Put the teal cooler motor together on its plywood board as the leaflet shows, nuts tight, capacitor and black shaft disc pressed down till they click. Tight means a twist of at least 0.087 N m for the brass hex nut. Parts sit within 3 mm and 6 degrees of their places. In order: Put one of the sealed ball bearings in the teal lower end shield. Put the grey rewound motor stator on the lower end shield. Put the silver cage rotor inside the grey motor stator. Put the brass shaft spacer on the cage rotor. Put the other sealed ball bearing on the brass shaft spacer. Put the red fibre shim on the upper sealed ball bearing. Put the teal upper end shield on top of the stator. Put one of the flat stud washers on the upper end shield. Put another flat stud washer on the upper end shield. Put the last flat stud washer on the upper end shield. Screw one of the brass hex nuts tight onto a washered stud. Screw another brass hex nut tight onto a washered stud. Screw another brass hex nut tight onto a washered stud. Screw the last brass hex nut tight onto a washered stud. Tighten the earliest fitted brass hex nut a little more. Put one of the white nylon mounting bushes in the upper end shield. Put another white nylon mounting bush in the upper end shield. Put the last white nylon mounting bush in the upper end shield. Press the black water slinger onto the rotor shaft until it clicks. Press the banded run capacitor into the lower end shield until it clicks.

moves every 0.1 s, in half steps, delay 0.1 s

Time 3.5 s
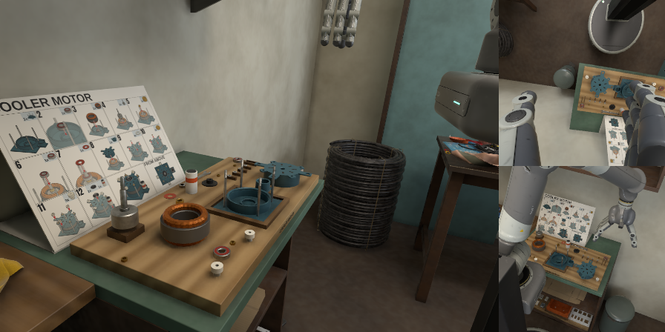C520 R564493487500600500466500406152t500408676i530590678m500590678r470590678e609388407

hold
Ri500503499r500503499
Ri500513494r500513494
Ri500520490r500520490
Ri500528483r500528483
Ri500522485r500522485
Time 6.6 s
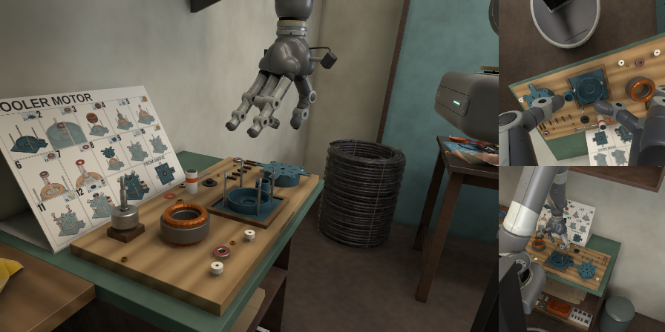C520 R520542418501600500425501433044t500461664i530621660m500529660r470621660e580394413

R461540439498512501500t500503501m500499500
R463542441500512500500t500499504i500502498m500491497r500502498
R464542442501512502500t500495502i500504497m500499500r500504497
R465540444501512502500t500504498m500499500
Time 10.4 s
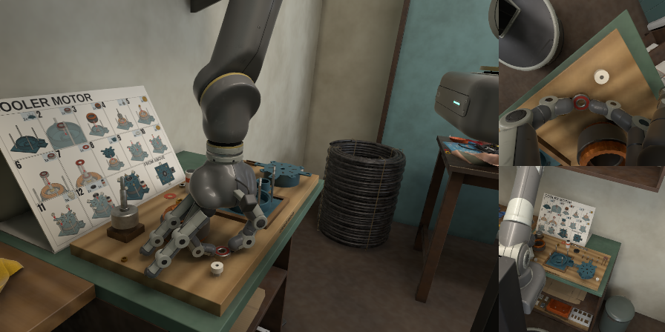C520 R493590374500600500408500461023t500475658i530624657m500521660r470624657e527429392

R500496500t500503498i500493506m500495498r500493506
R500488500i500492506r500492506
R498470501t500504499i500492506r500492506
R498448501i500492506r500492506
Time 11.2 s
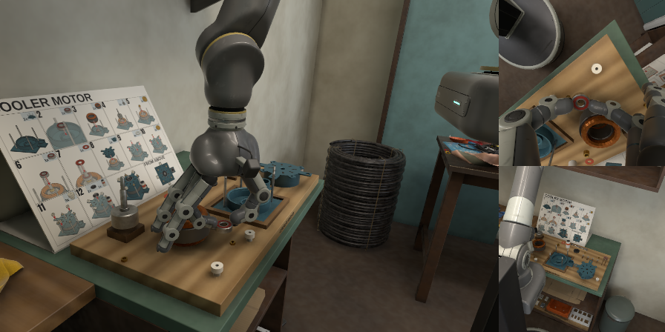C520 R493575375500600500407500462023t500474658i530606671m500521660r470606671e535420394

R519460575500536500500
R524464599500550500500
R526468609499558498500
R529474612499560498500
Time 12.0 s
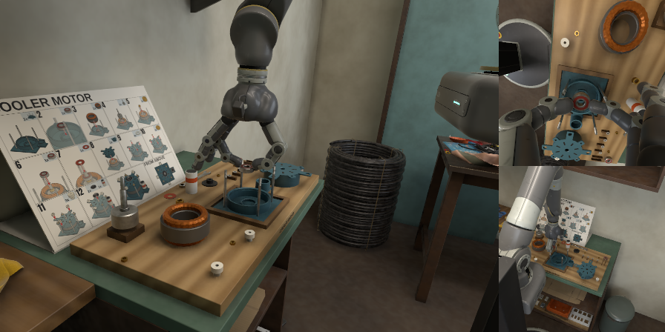C520 R503563417499600500406500535023t500474658i530601673m500521660r470601673e553408411

R513518545502518499500e499512523
R506522518500508500500e490514510
R501516504e488510501
Re493504497
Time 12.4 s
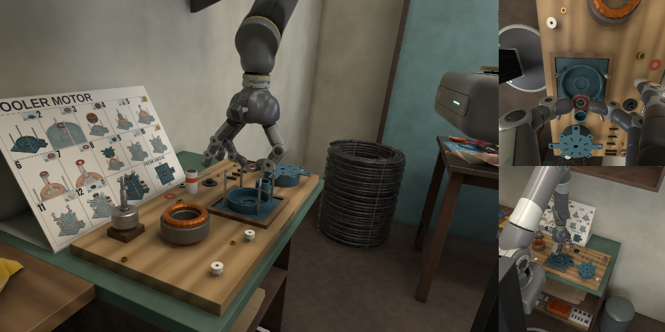C520 R506567425500600499411500546023t500474658i530601673m500521660r470601673e553411417

hold
hold
R499512498
R500528497
R500550497
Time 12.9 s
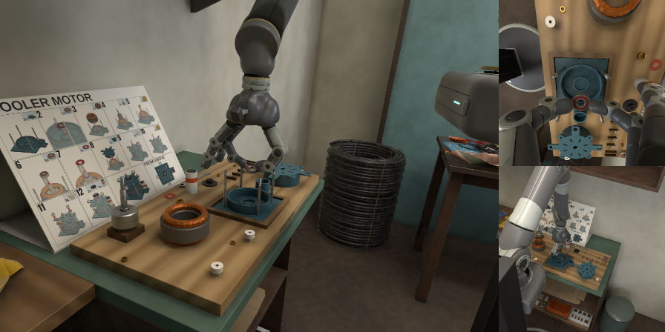C520 R505568425500600500411500546023t500474658i530601673m500521660r470601673e552412416

R500564500
R500564500
R500554500
R500534500
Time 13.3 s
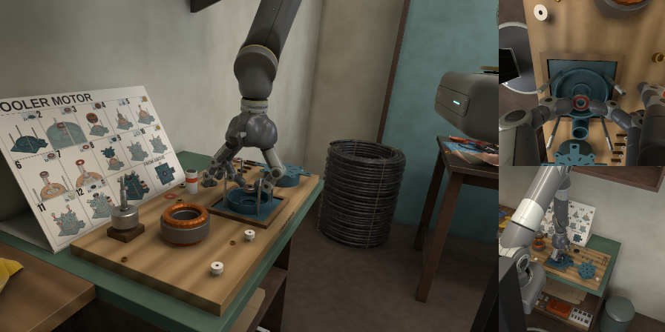C520 R505581425500600499411500546023t500474658i530601673m500521660r470601673e544420418

R502518499
R500508500
hold
hold
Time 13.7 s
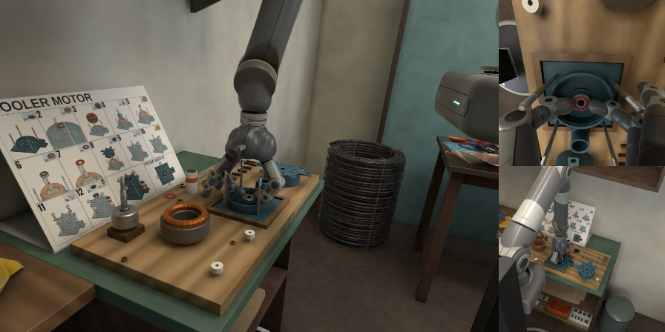C520 R505586425500600500411500546023t500474658i530601673m500521660r470601673e540424419

R500500500t500502499i500499500m500496499r500499500
R500496500t500501500i500499500m500499500r500499500
R500486500t500499500i500501500m500501500r500501500
R500472500500502500500t500498500i500501500m500502500r500501500
R499450498500504500500t500496500m500504500
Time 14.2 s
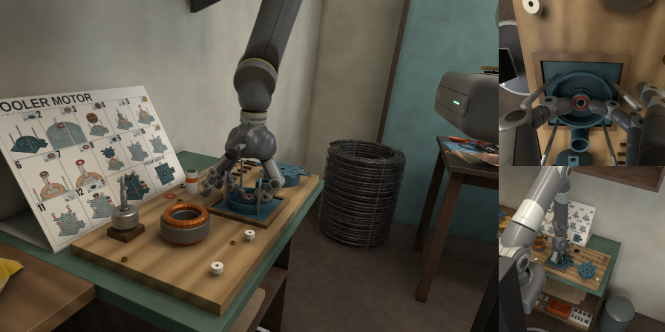C520 R505585425500600500411500546023t500474658i530600673m500521660r470600673e541423418

R497432495500506500500t500490500i500510494m500511500r500510494
R488420487500508500500t500487506i500516490m500519510r500516490
R481418477502508499500t500481516i500516489m500520516r500516489e539452475
R473428470500508497500t500474516i500513490m500526515r500513490e529462472
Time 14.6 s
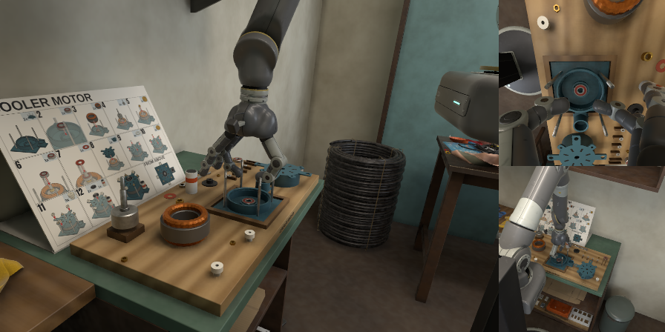C520 R504571423499600500413499550041t500467659i530609669m500531663r470609669e549413415

R467444464499508498500t500472511i500509493m500524508r500509493
R460460457499508498500i500506495m500520503r500506495
R456472453500508500500i500503497r500503497
R455486451500508500500i500502499r500502499
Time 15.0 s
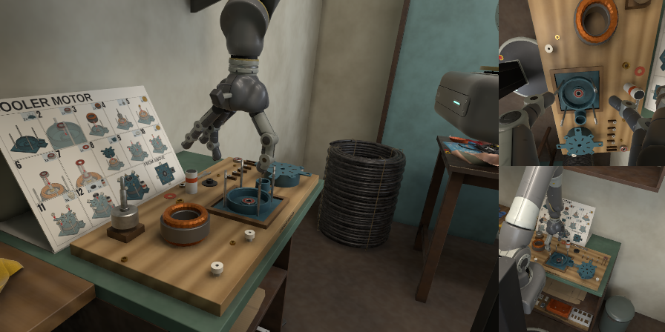C520 R497558416500600500417500555101t500437676i530623658m500561678r470623658e553407408

R456496453500508500500t500498500
R459506456500508500500
R460512457500508500500t500499500
R464516460500506500500
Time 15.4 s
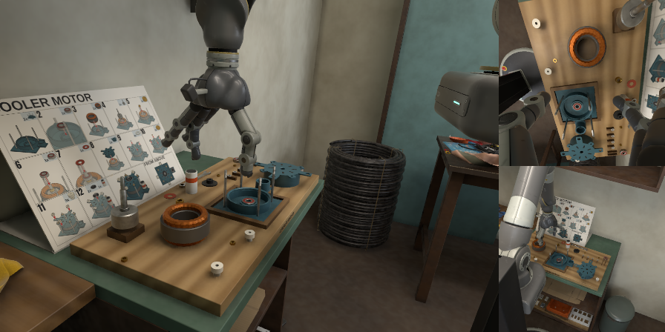C520 R488556405500600501420500561111t500432676i530625657m500566678r470625657e548409402

R466518463500506500500
R468522466
R472524468498504501500
R476526473498504501500
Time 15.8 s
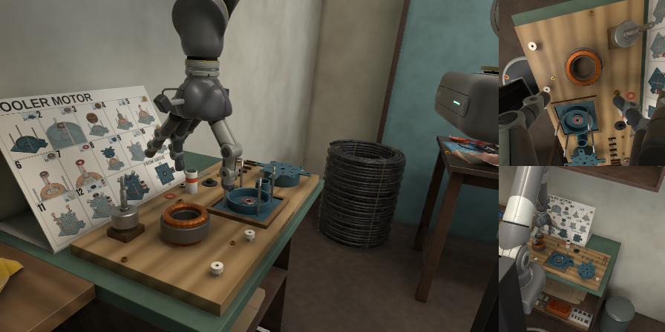C520 R480560397501600501423500564111t500432676i530625657m500566678r470625657e541414397

R479524478501504502500
R484524482
R488520487501502502500
R493518493
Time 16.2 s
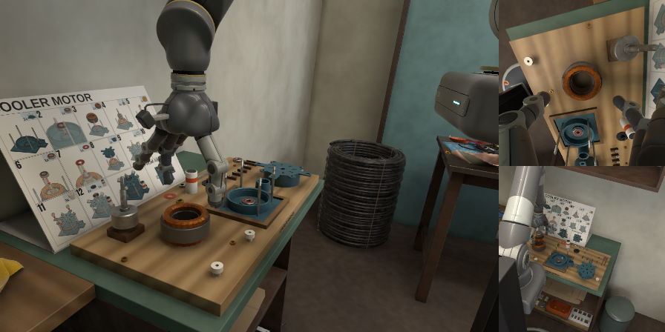C520 R475566391501600501425500566111t500432676i530625657m500566678r470625657e535419394

R494516495498502501500
R497514495
R499510498
R500506500
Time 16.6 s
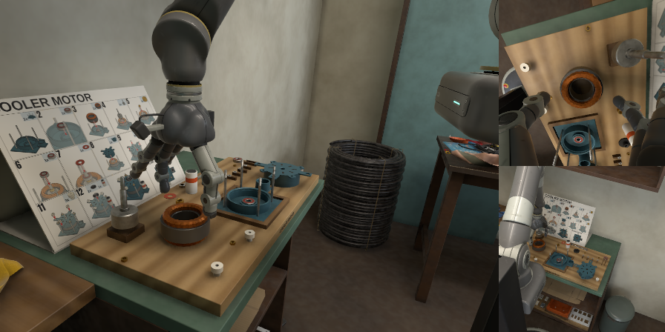C520 R474570390500600500426500567111t500432676i530625657m500566678r470625657e533422394

hold
hold
hold
R500514500
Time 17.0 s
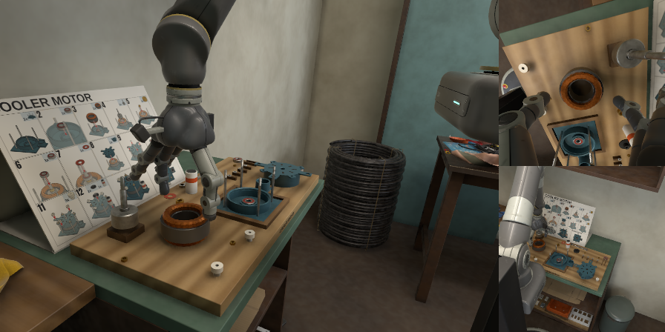C520 R474571390500600500426500567111t500432676i530625657m500566678r470625657e533422394

R500530500
R500542500
R500542500
R500532500
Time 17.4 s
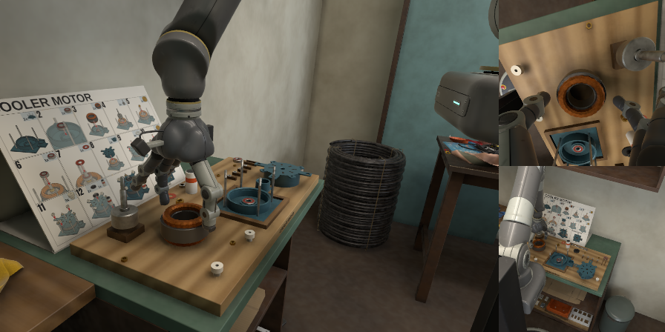C520 R474577390500600500426500567111t500432676i530625657m500566678r470625657e530426394

R500518500
hold
R501502502
hold
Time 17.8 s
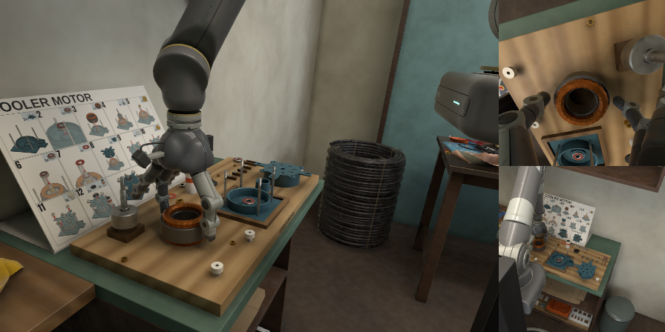C520 R474581390500600500426500567111t500432676i530625657m500566678r470625657e528429393

hold
Rt500504500m500497500
R500498500t500505500m500496500
hold
Rm500496500
Rm500496500
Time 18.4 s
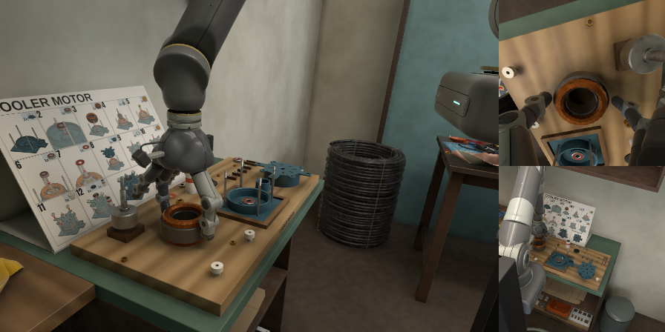C520 R474581390500600500426500567103t500436676i530625657m500563678r470625657e528429393

Rt500502500m500496500
Rt500503500m500496500
Rt500503500m500496500
Rt500503500m500496500
Rt500503500m500495500
Rt500503500m500495500
Rt500503500m500500499
Rt500502500m500496500
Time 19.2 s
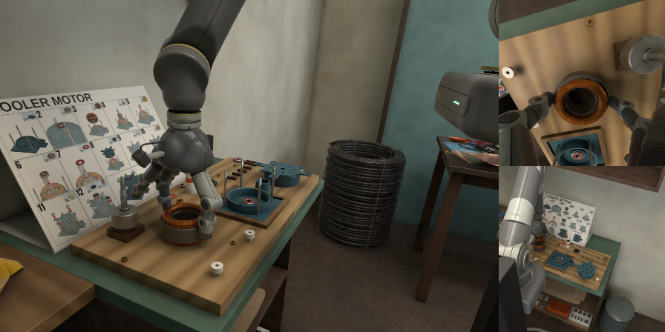C520 R474581390500600500426500567092t500440676i530625657m500556678r470625657e528429393

Rt500510500i500496504m500483499r500496504
Rt500517499i500493506m500471496r500493506
Rt500520499i500493506m500468495r500493506
R500498500t500522498i500492506m500467494r500492506
R502490499i500492506r500492506
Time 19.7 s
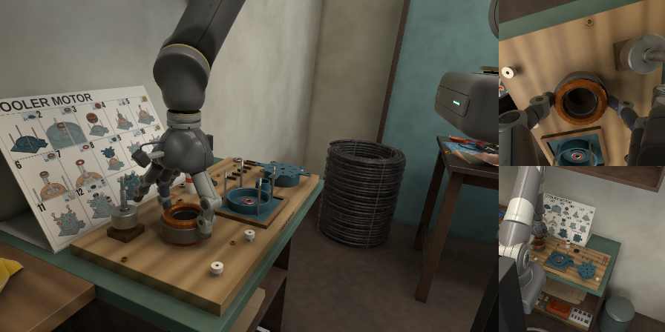C520 R474581390500600500426500567088t500442676i530618663m500553678r470618663e528429394

R502478499i500492506r500492506
R501454502500498500500i500492505r500492505
R505428507500496500500i500492505r500492505
R516402518500492500500e551438520
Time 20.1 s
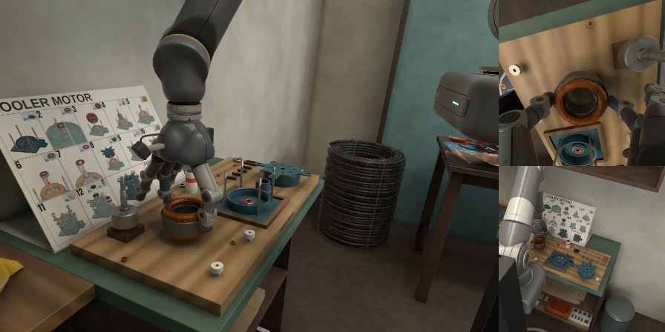C520 R474576390500600500425500567088t500442676i530608670m500553678r470608670e530426393

R528394532500490500500i500493504r500493504
R542406549498490501500
R556426558500490500500
R564448570499490498500i500497501r500497501
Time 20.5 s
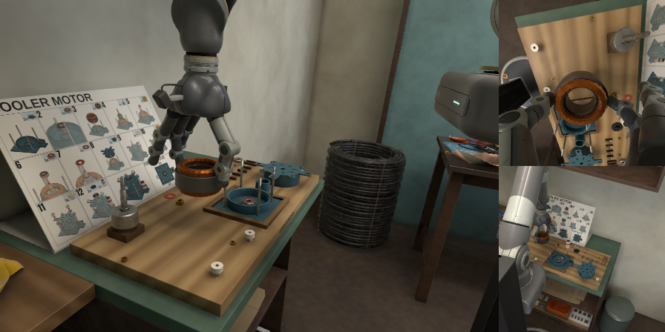C520 R481556398499600500421499561088t500442676i530601674m500553678r470601674e543412398

R568464574499490498500
R573484581499490498500i500497501r500497501
R571498579500490500500i500496502r500496502
R562510566502494499500
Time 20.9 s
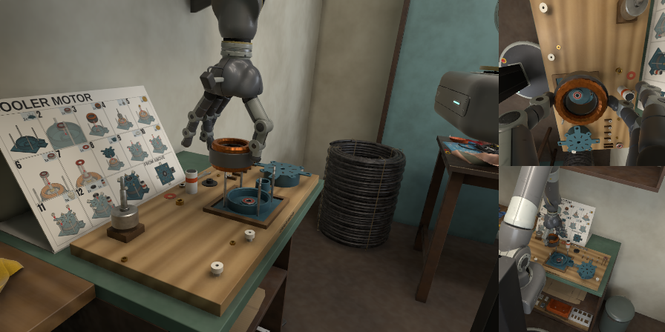C520 R497552415499600500416500554088t500442676i530598675m500553678r470598675e555404406

R547514552500496497500
R529518531
R513514515500498500500
R504504502
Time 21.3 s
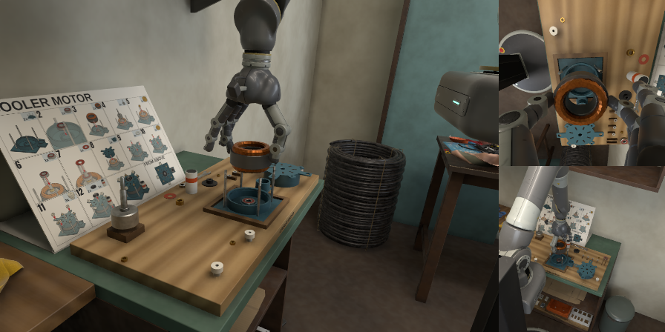C520 R505556425500600499414500552088t500442676i530595677m500553678r470595677e559404412

R502496499
hold
hold
R500504500
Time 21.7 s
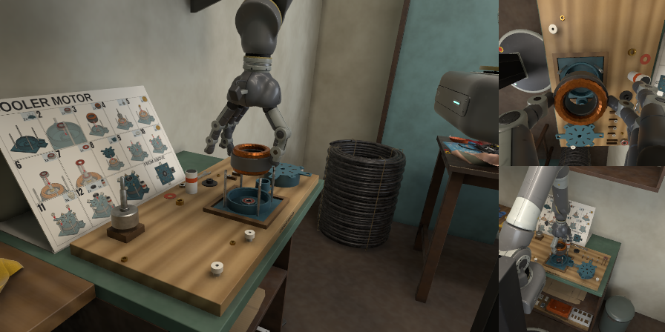C520 R505557425500600500414500551088t500442676i530595677m500553678r470595677e558405413

R500518497
R500536497
R499548498
R502554499
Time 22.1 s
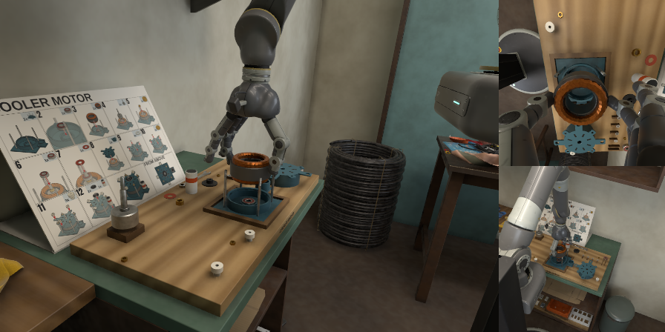C520 R505565425500600500414500551088t500442676i530595677m500553678r470595677e554408414

R500550500
R502536499
R503522500
R502512499
